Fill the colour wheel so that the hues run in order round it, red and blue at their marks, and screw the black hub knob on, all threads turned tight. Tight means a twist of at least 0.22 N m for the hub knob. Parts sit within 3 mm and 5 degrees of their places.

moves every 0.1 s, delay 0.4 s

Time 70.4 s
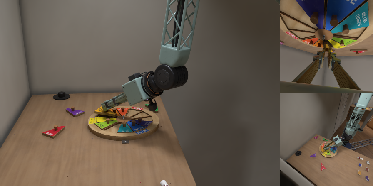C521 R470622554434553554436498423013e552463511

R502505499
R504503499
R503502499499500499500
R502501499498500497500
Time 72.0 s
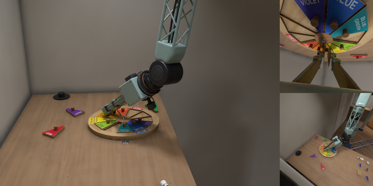C521 R470627554439561551436500423013e553461513

R500498500
R500491500
R495484502500503500511
R482480508499509500500
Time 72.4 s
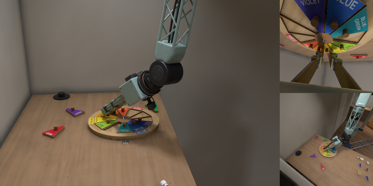C521 R470627554439561551436500423023e553461513

R467482514499514499500
R457488519500517499500
R453495521500518499500
R450499522500519500500
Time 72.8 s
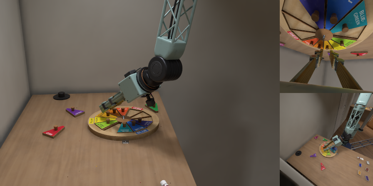C521 R470623554439560552435500424032e555459513

R450501522500519501500
R453504520501517501500
R461507518501514501500
R473509513501510502500
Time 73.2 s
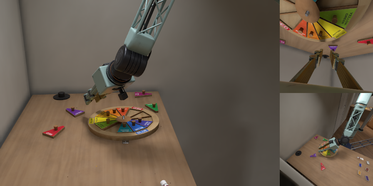C521 R454618562454562563420500440034e552463513

R485509508502506503500
R494505504
R498502501
hold
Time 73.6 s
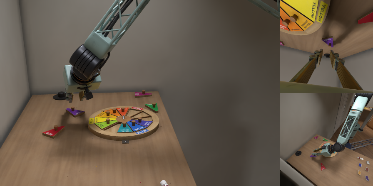C521 R435620570473564572407502463034e540480514

hold
R500507500
R499513500501499501500
R499517500
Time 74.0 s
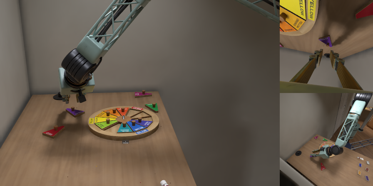C521 R431622572476562574405500469034e536487514

R500515500
R500509500
R499506500
hold
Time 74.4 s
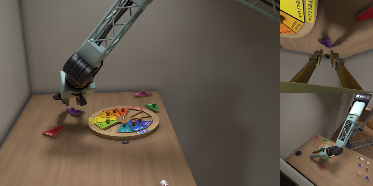C521 R431626572475561575405500468034e535488514

R500501500
R501500500500499500466
hold
R500500500
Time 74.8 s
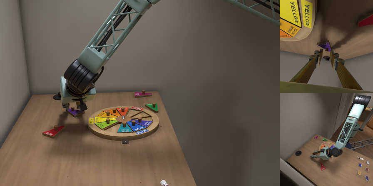C521 R431629572474561575405499468034e534492514

hold
hold
hold
hold
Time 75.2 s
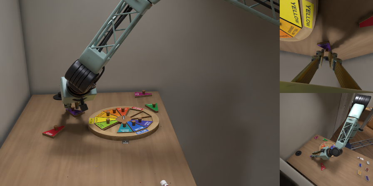C521 R431629572473561575406499467015e534491514

hold
R500494500
R501486500
R505476498499498499500
R512470496499495499500
R528474492499491499500
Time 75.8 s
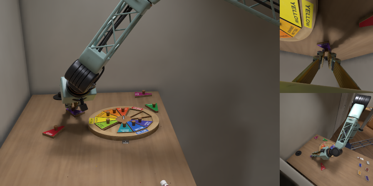C521 R431629572474561575406499467013e534491514

R542483487499487498500
R550492485498486497500
R552497484498487496500
R552500485498488496500
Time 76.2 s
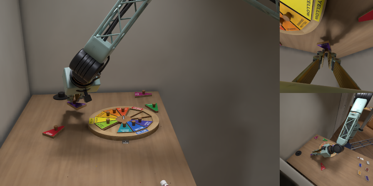C521 R434619571469561573408499462013e538483514

R551500485499488496500
R551501486499488496500
R551501485499487496500
R551501485499487496500
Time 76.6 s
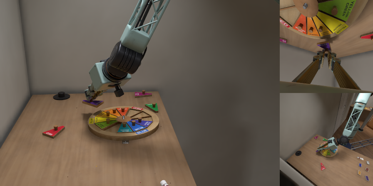C521 R455616564455562564418500442013e551463514

R551501485499487496500
R550502485499487496500
R549503486499487497500
R543507487500488497500
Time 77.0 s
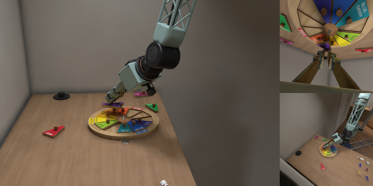C521 R476616557445564554432502427013e561451514

R534510490500490497500
R519514495500494498500
R506514499
R498510500
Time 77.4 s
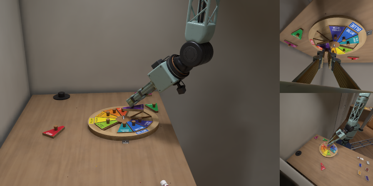C521 R498616550438566542447504415013e569444516

R498504500500500499500
R500500500
hold
R500501500
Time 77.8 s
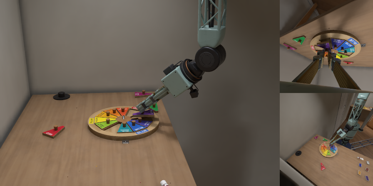C521 R505621548436567537454505411013e566446517

R500504500
R499507500500500501500
R499508500
R499507500
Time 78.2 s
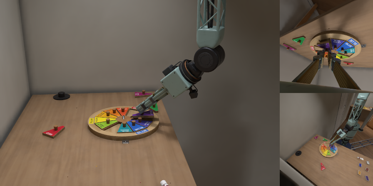C521 R505622548436568537454505411013e566446517

R498504500
R497502500
R497502500500500502500
R498502501499500504500
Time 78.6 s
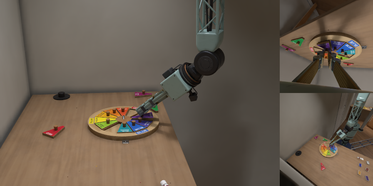C521 R504624548436567537454505411013e563449517

R500503501499500506500
R500504501500500506500
R501504500501501505500
R500503500501501503500
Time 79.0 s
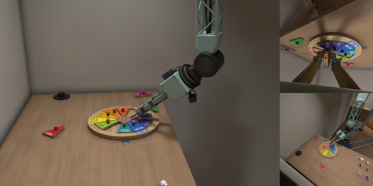C521 R504625548435566536454503411013e562451517

hold
R499501501
hold
hold
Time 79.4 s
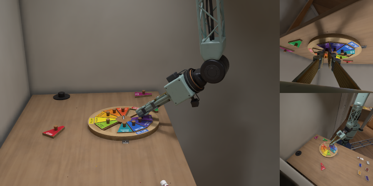C521 R504626548429561536454499411013e557456518

R499501501500501500510
R499501501500501500509
hold
hold
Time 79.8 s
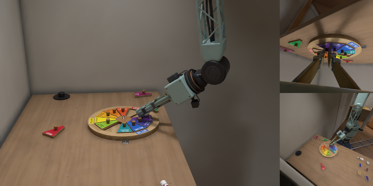C521 R504626548429561536454499411013e556457517

hold
hold
R500496500
R500489500
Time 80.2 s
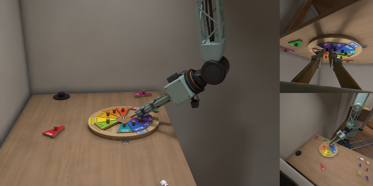C521 R504627548429561536454499411022e556457518

R503483506500503500512
R507481518500510499500
R511484530499516498500
R514489538499519498500
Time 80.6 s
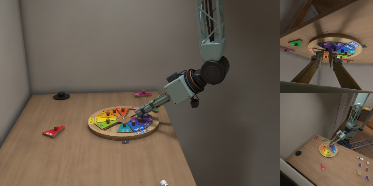C521 R504626548429561536453499411022e556457517

R516496543499520497500
R516499544500521497500
R516502543500520498500
R515505540500519498500
